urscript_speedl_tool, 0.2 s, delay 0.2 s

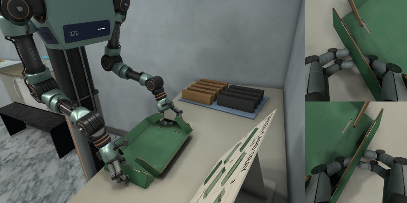R -149 541 518, 42 88 -22, 2 -25 -97, 8, tips 0 -8 127, 12 22 133, -12 12 128. L 61 541 841, 35 87 -34, -90 20 -40, 9, tips 0 10 128, 12 -21 133, -12 -11 127. Base. Camera 547, -4 43 90, 100 9 0

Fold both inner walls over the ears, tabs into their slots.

speedl(in_tool([0.053, 0.048, -0.067, 0.45, 0.11, 0.52]), a=5) # right
rq_move(229) # right
set_thumb([0.000, -0.005, -0.001]) # right
set_index([0.000, 0.000, 0.000]) # right
set_middle([0.000, 0.000, 0.000]) # right
speedl(in_tool([0.058, -0.048, -0.062, -0.40, 0.11, -0.51]), a=5) # left
rq_move(231) # left
set_thumb([0.000, 0.000, 0.000]) # left
set_index([0.000, 0.000, 0.000]) # left
set_middle([0.000, 0.000, 0.000]) # left
set_base([0.000, 0.000, 0.00])
